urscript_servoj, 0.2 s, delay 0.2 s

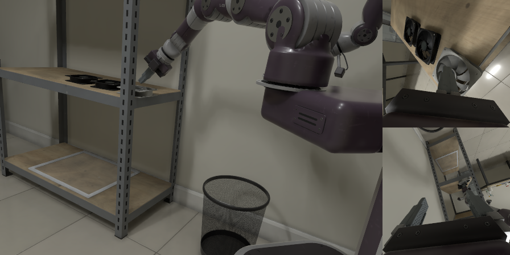R joints -2 0 27 133 -54 -44 27, 424 -52 774, 61 58 -54, -63 77 12, 94. L joints 10 70 1 48 131 -37 -5, 712 403 657, 42 53 -73, -33 -67 -67, 0. Torso joints 430. Camera -407 522 794, 92 -28 -27, -26 -96 11
servoj([-0.0289, -0.0006, 0.4714, 2.3271, -0.9418, -0.7725, 0.4701]) # right
rq_move(0) # right
servoj([0.1695, 1.2281, 0.0166, 0.8345, 2.2867, -0.6428, -0.0851]) # left
rq_move(255) # left
set_torso([0.430])

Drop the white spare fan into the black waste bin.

servoj([0.1852, 1.2964, -0.0210, 0.7643, 2.3328, -0.6720, -0.1499]) # left
